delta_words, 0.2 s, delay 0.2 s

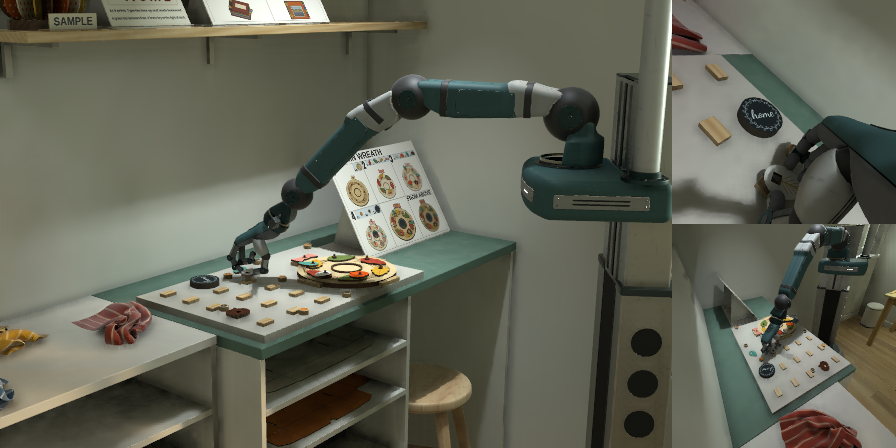R -209 639 2100, -6 99 -12, -89 0 46, 16, tips 17 25 107, 17 67 108, 6 44 67. Base. Camera 676, 0 24 97, 100 0 0

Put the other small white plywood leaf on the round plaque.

R up 10 tipaway 0 close 4t500502498i500497499m500501497 B500500500
